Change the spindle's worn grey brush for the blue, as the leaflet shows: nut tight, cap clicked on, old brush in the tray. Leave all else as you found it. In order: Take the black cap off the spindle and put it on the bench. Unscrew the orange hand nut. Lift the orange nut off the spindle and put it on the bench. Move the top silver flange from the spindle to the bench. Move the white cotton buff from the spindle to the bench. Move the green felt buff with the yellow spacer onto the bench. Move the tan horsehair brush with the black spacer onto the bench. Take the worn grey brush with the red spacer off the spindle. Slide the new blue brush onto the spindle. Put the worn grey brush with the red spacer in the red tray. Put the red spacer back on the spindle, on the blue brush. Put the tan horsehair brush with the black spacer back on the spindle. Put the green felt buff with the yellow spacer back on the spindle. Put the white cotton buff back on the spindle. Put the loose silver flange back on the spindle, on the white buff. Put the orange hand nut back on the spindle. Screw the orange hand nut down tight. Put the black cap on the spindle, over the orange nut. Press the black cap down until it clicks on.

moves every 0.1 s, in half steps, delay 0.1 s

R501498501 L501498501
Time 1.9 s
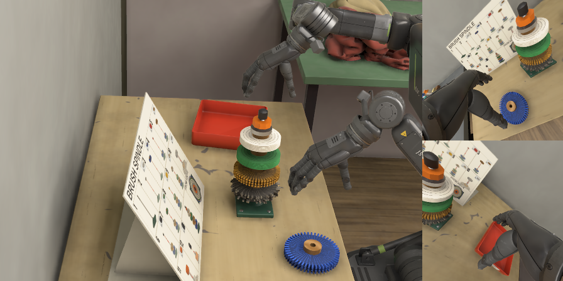C531 R554704657500600500400500496096t515488623i521606624m504606625r487607622l472604602e585680734 L574710564500600500600500504096t515512623i521394624m504394625r487393622l472396602e654708535

R501486501e501486499
R503468503e504462501
R503444503e508436503 L503496503
R503428503e514418500 L503496503
R501426501e518418499
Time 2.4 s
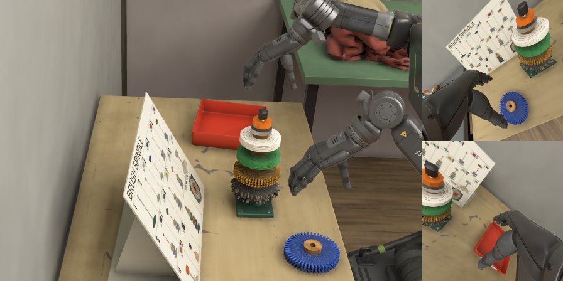C531 R554695657500600500400500496096t515488623i521606624m504606625r487607622l472604602e586668734 L574710564500600500600500504096t515512623i521394624m504394625r487393622l472396602e654708535

R501440501e517438500
R503464503
R503484503
hold
hold
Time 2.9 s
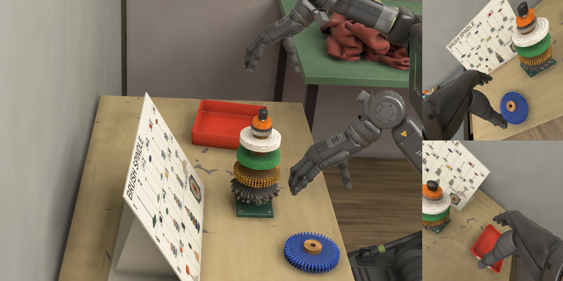C531 R554686657500600500400500496096t515488623i521606624m504606625r487607622l472604602e589660734 L574710564500600500600500504096t515512623i521394624m504394625r487393622l472396602e654708535

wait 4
R503498503
hold
hold
R501496504
B502504500
B507514500
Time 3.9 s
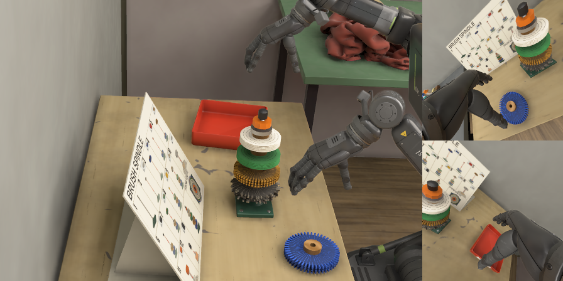C531 R554686657500600500400500496096t515488623i521606624m504606625r487607622l472604602e589660734 L574710564500600500600500504096t515512623i521394624m504394625r487393622l472396602e654708535

B514528500
B520540500
B523548500
B525551501
B524549501
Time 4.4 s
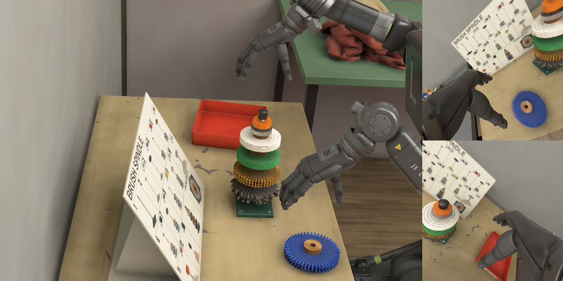C531 R545686637500600500400500496096t515488623i521606624m504606625r487607622l472604602e579660711 L565711544500600500600500504096t515512623i521394624m504394625r487393622l472396602e644708513

B521543500
B516533500
R506496508 B510519500
B504507500
hold
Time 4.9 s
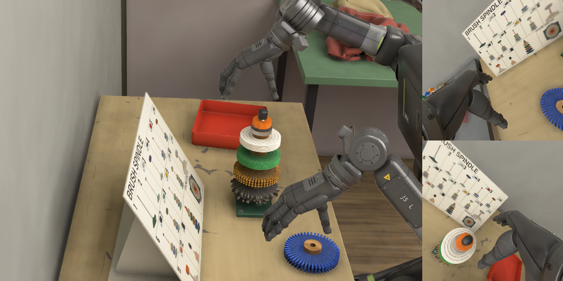C531 R537686618500600501400500496096t515488623i521606624m504606625r487607622l472604602e572660697 L557711525500600501600500504096t515512623i521394624m504394625r487393622l472396602e637708497

hold
hold
hold
hold
hold
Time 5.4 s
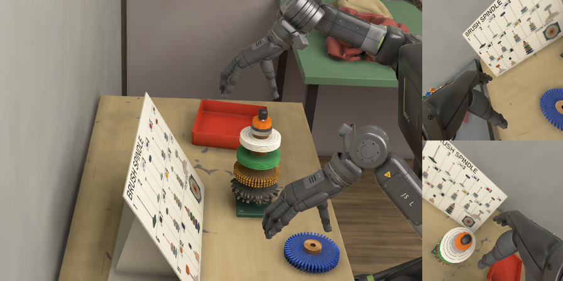C531 R537686619500600500400500496096t515488623i521606624m504606625r487607622l472604602e572660696 L557710526500600500600500504096t515512623i521394624m504394625r487393622l472396602e637708497

hold
hold
hold
hold
hold
Ri499500500m500490500r500497501
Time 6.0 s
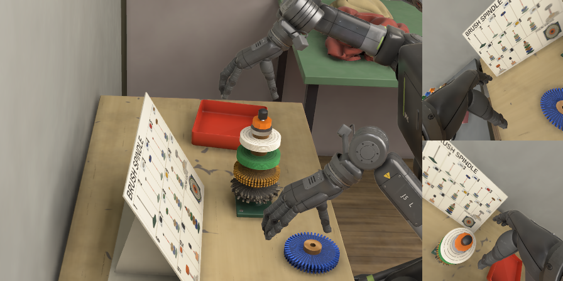C531 R537686619500600500400500496096t515488623i521606624m504606625r487607622l472604602e572660696 L557710526500600500600500504096t515512623i521394624m504394625r487393622l472396602e637708497

Ri497500500m500466493r500476499l501488505
Ri495500500m501445471r501442481l505457504
Ri495500500m502452457r502441455l507438480
Rm502475462r503464451l505451456
Rm501493481l503479459
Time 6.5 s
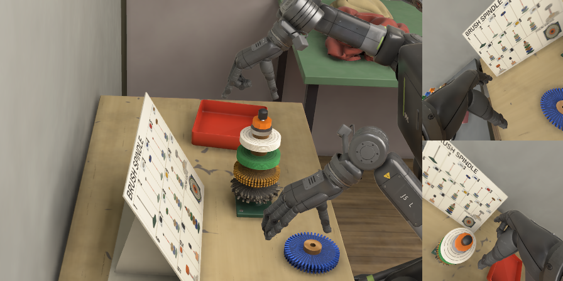C531 R537686619500600500400500496072t515488623i515605624m506545584r490540581l478540584e572660696 L557710526500600500600500504096t515512623i521394624m504394625r487393622l472396602e637708497

Rm500498493l501498479
Rm500499495l500502493
Rm500500496r500500498
Rr500500498l500501497
Rr500501496
hold
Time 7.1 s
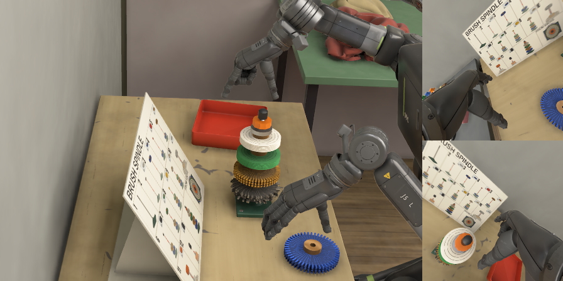C531 R537686619500600500400500496072t515488623i515605624m506544575r490540569l479539561e572660696 L557710526500600500600500504096t515512623i521394624m504394625r487393622l472396602e637708497

Rr500500498
R506494500t500505502i500489502
R516484496t500511502i500483502e507474496
R524474490i500485501e517454494
R533466484t500512500i500489500e521446490
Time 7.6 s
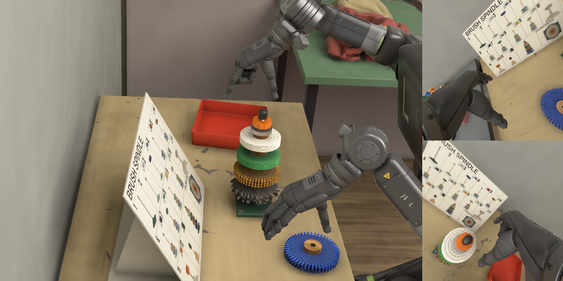C531 R538684618500600500400500496057t515496625i515592626m506544575r490540566l479539560e574655696 L557710526500600500600500504096t515512623i521394624m504394625r487393622l472396602e637708497

R531468486t500509500i500489500e518456487
R525472489t500509499i500489500e513470487
R517480494t500510500i500496500
Rt500510500i500497500
Rt500503500i500493499
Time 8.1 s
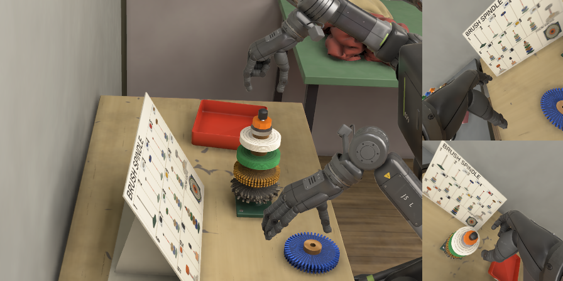C531 R544678615500600500400500496035t515511625i515578626m506544575r490540566l479539560e576648694 L557710526500600500600500504096t515512623i521394624m504394625r487393622l472396602e637708497

Rt501517497i502477495m500500497r500501498l500500498
Rt500501500i500501500m500500499r500501500l500499500
R503498503500498500500t500506499i500496500l501500500
R503500500500492500500t499498501i499505502m500500502r500500501l500500501
R503502497499486501500t499503500
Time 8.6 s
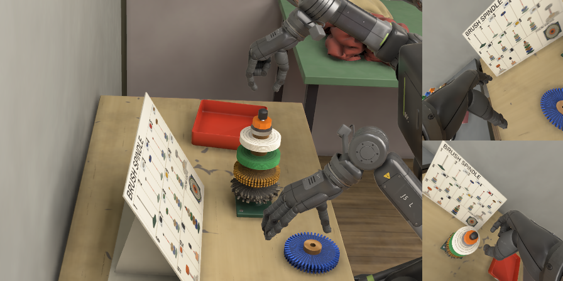C531 R544678615500600500400500495021t516520624i516569625m506543573r490541566l479539559e576649694 L557710526500600500600500504096t515512623i521394624m504394625r487393622l472396602e637708497

R501506493499478501500t500510499i501492499m500501500l500500499
R501510493500470500500t502526493i503475492m500500497r500500497l500500497
R501512490500464500500t500503500i500498500m500500501r500499500l501500500
R503512489500462500500t500492502i499512502m500500501l500500501
R504512487500462500500r500500502
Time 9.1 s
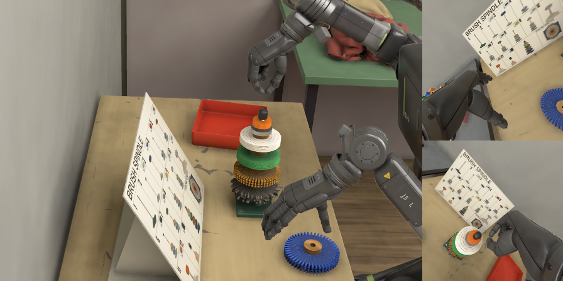C531 R544681612500600500404500471002t516534622i516558623m506543574r490540565l479539559e575653697 L557710526500600500600500504096t515512623i521394624m504394625r487393622l472396602e637708497

R503512489500462500500
R501512490497464500500
R501510490497466500500
R503508492500468500500
R503508494500472500500
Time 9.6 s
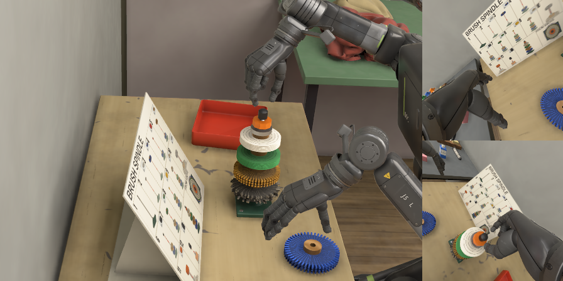C531 R544684609500600500418500442018t515524624i516570625m506544574r490540566l478539559e573659699 L557710526500600500600500504096t515512623i521394624m504394625r487393622l472396602e637708497

R501510496500474500500
R503514497500474500500
R501516499500472500500
R503518500497472500500
R501516501499478499500
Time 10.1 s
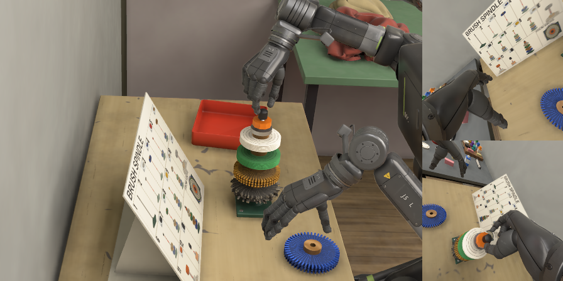C531 R544688608500600501435500424018t515524624i516570625m506544574r490540566l478539559e571665701 L557710526500600500600500504096t515512623i521394624m504394625r487393622l472396602e637708497

R501512501500484500500
R501504501500490500500
hold
R503498503
hold
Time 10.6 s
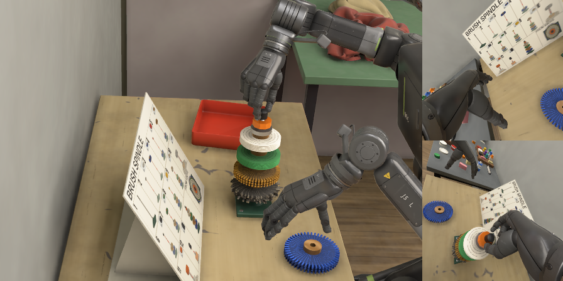C531 R544691608500600500443500418018t515524624i516570625m506544574r490540566l478539559e571667702 L557710526500600500600500504096t515512623i521394624m504394625r487393622l472396602e637708497

hold
R501500501
R501504501
R503506503
R503508503
R503508503
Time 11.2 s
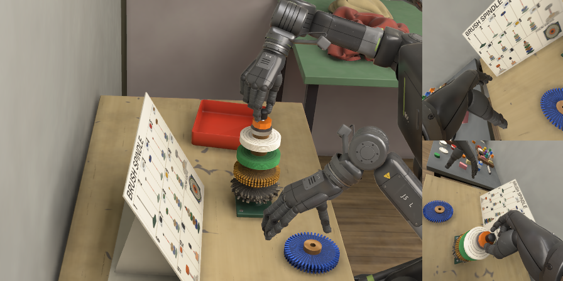C531 R544692608500600500443500418018t515524624i516570625m506544574r490540566l478539559e570668702 L557710526500600500600500504096t515512623i521394624m504394625r487393622l472396602e637708497

R501508501
R501506501
R503506503
R503498503
hold
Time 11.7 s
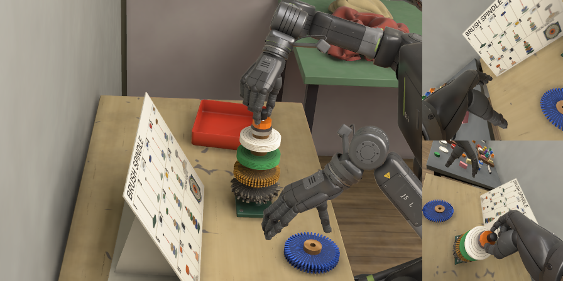C531 R545693608500600500443500418018t515524624i516571625m506544574r490540566l478539559e570669702 L557710526500600500600500504096t515512623i521394624m504394625r487393622l472396602e637708497

Rt500499500
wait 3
R501494504t500501500i500499500
R501492504t501510498i501491498m500500499r500500498l501500499
R503488503t502523494i503479494m500500497r500500497l501500497
R503490503t503534487i504468487m500500497
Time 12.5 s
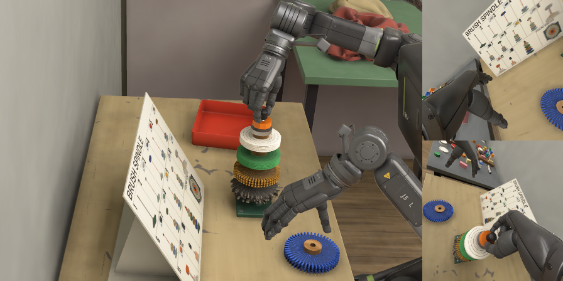C531 R545693608500600500443501418008t516531623i517562623m506544573r490540565l479539558e570668702 L557710526500600500600500504096t515512623i521394624m504394625r487393622l472396602e637708497

Rt502527489i503477490m500500497r500500497l501500497
Rt503521492i501482493m500500497r500500497
R504492501t504530487i502474488m500500497l500500498
Rt505532485i505472486m500500497r500500497l500500498
R501492501t506534484i505469485m500500497l500500498
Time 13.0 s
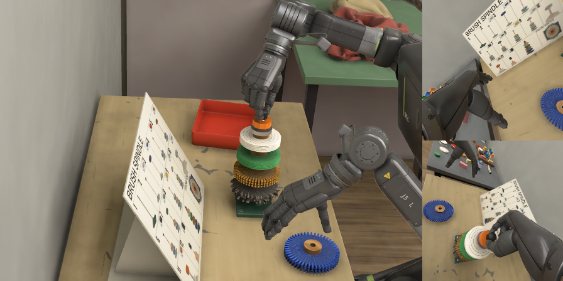C531 R545692608500600500443500418005t515533623i517562624m506544568r491540561l479539554e571668702 L557710526500600500600500504096t515512623i521394624m504394625r487393622l472396602e637708497

Rt506534484m500500497r499500497l500501498
hold
Rt506535483i506469484m500500497r500501498l500501498
hold
R501492501
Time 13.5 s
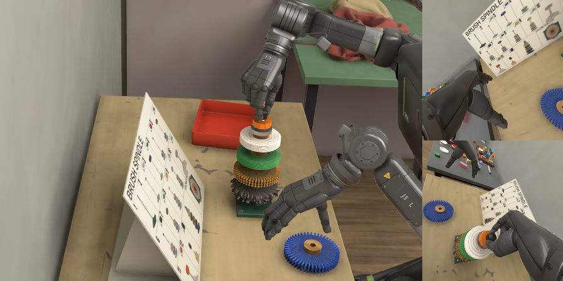C531 R545692608500600500443500418005t515532623i516561624m506544563r491541557l479540551e571668702 L557710526500600500600500504096t515512623i521394624m504394625r487393622l472396602e637708497

R501488501m500501499r499501499l500501499
R503484503
R503482503
R503480503r500502499
R503494503
R501496501
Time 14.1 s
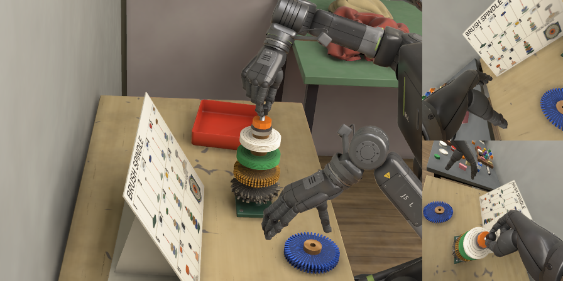C531 R545689608500600500443500418006t517532623i516561624m506545562r490542556l478541551e571667702 L557710526500600500600500504096t515512623i521394624m504394625r487393622l472396602e637708497

R501496501
R501496501
hold
hold
Rt502532485i505471486
R503494503t501526489i504476490
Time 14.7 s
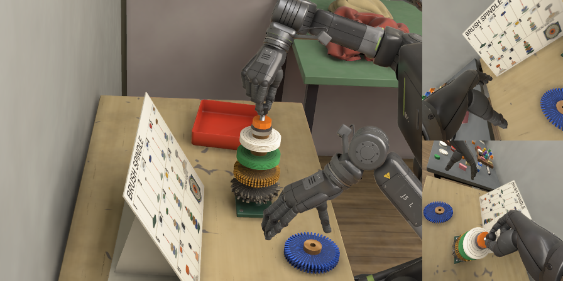C531 R545689608500600500443500418006t517532623i516561624m506545562r490543556l478541551e571667701 L557710526500600500600500504096t515512623i521394624m504394625r487393622l472396602e637708497

R501480504t501522492i503480492
R500468506t502519493i501482493
R493474516500504500500t503516495i500484494
R480492531500510500500t503515495i502486495
R463510554500516500500t502515496i502487496
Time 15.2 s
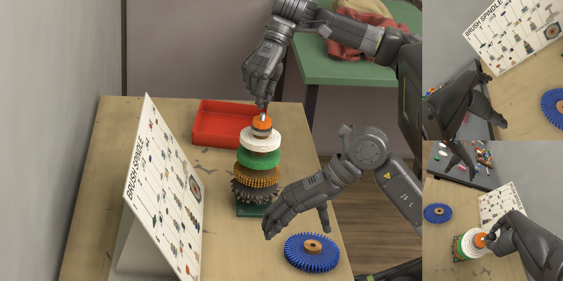C531 R543685610500600500441500419007t516532624i516562624m506545562r490543556l478541551e572665703 L557710526500600500600500504096t515512623i521394624m504394625r487393622l472396602e637708497

R450524575500520500500t501514496i502488496
R441532588500524500500
R439532592499526501500t500513496
R441534590499526501500i501488496
R439538589501524501500
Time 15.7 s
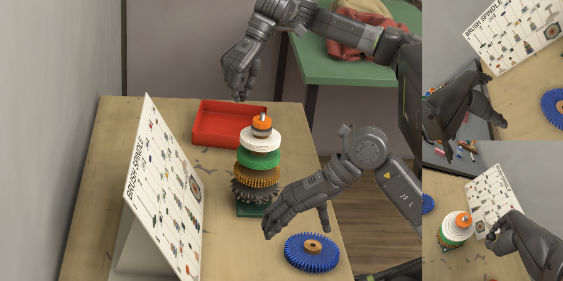C531 R529692629500600499427500432007t516532624i516562625m506545562r490543556l478541551e575671717 L557710526500600500600500504096t515512623i521394624m504394625r487393622l472396602e637708497

R439544586501524501500t501512496i501489496
R442548586500524500500
R443554585500526500500
R445558583500528500500
R448564578500528500500
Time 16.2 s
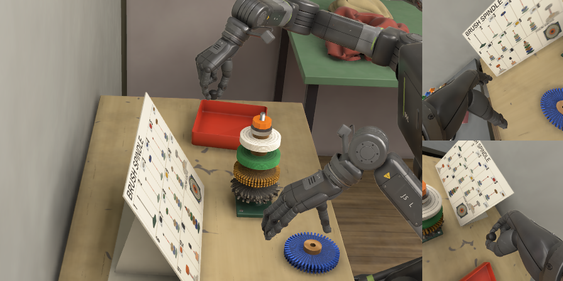C531 R514704651500600500414500450007t516532624i515562624m506545562r490543556l478541551e578678727 L557710526500600500600500504096t515512623i521394624m504394625r487393622l472396602e637708497

R450568575501526501500
R452574571501526501500
R452576571500526500500
R452576571500526500500
R453576572501526501500
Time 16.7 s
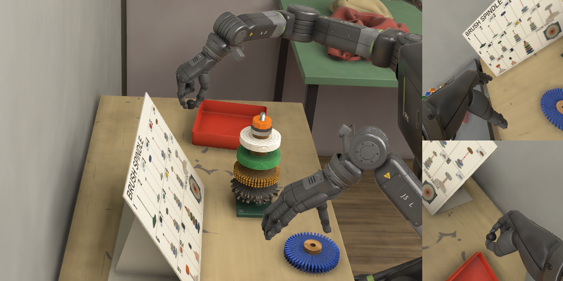C531 R501723669501600500404501471007t516532624i515563624m506545562r490543556l478541551e581687731 L557710526500600500600500504096t515512623i521394624m504394625r487393622l472396602e637708497

R453576569500526503500
R455576568499526501500
R460568559500522500500
R467560547501520501500
R480554531
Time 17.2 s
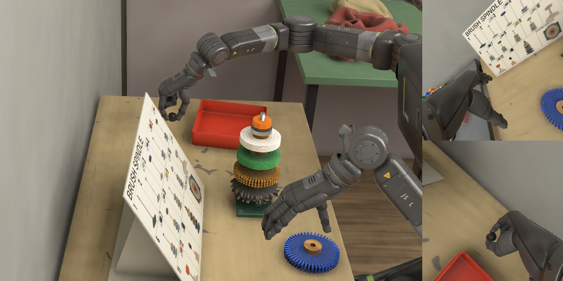C531 R489742686501600500400501492007t516532624i515563624m506545562r490543556l478541551e580694730 L557710526500600500600500504096t515512623i521394624m504394625r487393622l472396602e637708497

R492550517t500511497
R497538508
R500526503
hold
R503502500
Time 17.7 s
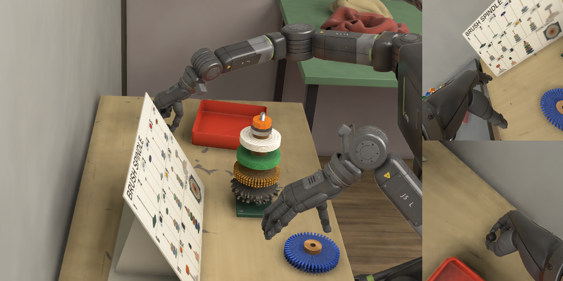C531 R487753689500600500400500496007t515532624i515562624m506545562r490543556l478541551e580698729 L557710526500600500600500504096t515512623i521394624m504394625r487393622l472396602e637708497

hold
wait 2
R501496501t500506499i501494499
Rt500499500i500499500
Ri500501500
Rt500499500i500501500
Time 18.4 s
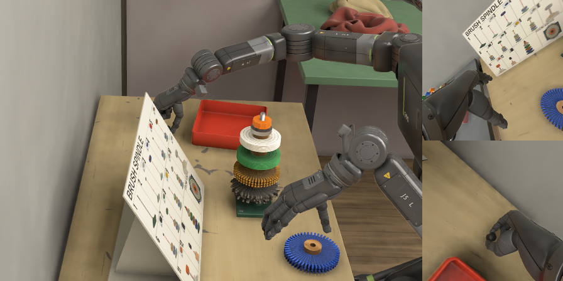C531 R487753689500600500400500495009t515530624i515563625m506545562r490543556l478541551e580698729 L557710526500600500600500504096t515512623i521394624m504394625r487393622l472396602e637708497

Rt500499500i500502500
Rt500497500i500503500
R501494501t500494500i500506500m500499504r500498504l500499503
R503490500t500494500m500498507
R504474499m500499509r500498507l501498506
